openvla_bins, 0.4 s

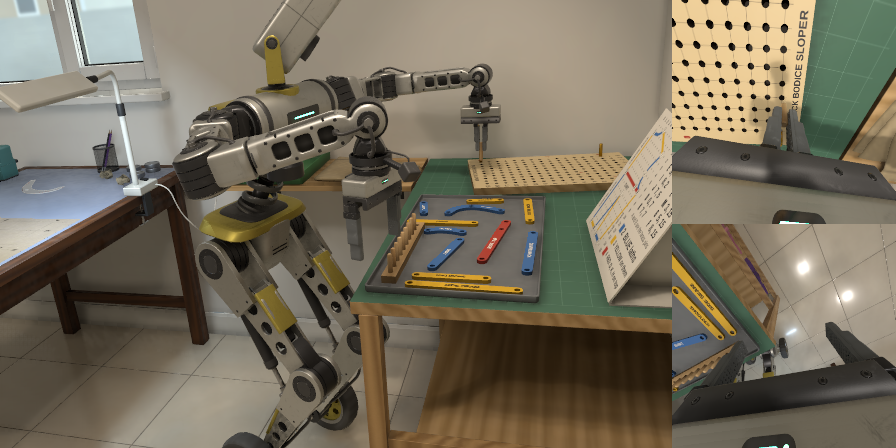R 69 27 1079, 9 94 34, -57 33 -75, 110. L 433 -231 1896, 9 94 34, -95 -3 32, 9. Base. Camera 564, -9 -94 -34

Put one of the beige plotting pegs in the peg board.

128 128 128 128 128 128 255 129 136 132 128 128 128 0 128 128 128
